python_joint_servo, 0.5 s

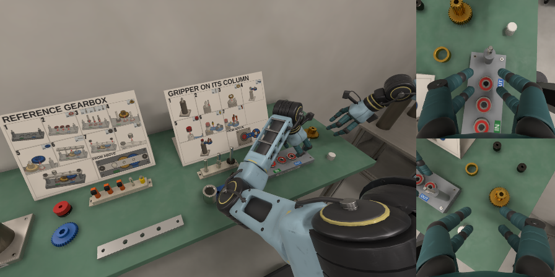R joints 53 88 -64 127 -102 53 -82, 448 -285 109, 41 26 -88, 54 -84 0, 46, tips 19 -32 131, 19 31 131, -19 31 131, -19 -31 131. L joints 42 8 -53 95 -127 86 -113, 441 -94 73, 4 -48 -88, -100 -9 0, 40, tips 19 28 131, 19 -28 131, -19 -28 131, -19 28 131. Torso joints 655. Base. Camera 71 406 588, 70 -27 -66, -38 -93 -3
right.servo_j([0.924, 1.532, -1.124, 2.214, -1.785, 0.927, -1.429])
right.gripper.move(0.046)
right.move_thumb(0.019, -0.032, 0.131)
right.move_index(0.019, 0.031, 0.131)
right.move_middle(-0.019, 0.031, 0.131)
right.move_ring(-0.019, -0.031, 0.131)
left.servo_j([0.739, 0.144, -0.924, 1.650, -2.225, 1.501, -1.978])
left.gripper.move(0.040)
left.move_thumb(0.019, 0.028, 0.131)
left.move_index(0.019, -0.028, 0.131)
left.move_middle(-0.019, -0.028, 0.131)
left.move_ring(-0.019, 0.028, 0.131)
torso.move(0.655)
base.move(0.000, 0.000, 0.000)

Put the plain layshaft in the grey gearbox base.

right.servo_j([0.925, 1.533, -1.124, 2.214, -1.784, 0.927, -1.430])
right.move_thumb(0.019, -0.031, 0.131)
right.move_middle(-0.019, 0.032, 0.131)
right.move_ring(-0.019, -0.032, 0.131)
left.servo_j([0.678, 0.395, -0.692, 1.971, -2.234, 1.649, -1.658])
left.gripper.move(0.037)
left.move_thumb(0.019, 0.026, 0.132)
left.move_index(0.019, -0.026, 0.131)
left.move_middle(-0.019, -0.027, 0.131)
left.move_ring(-0.019, 0.026, 0.132)
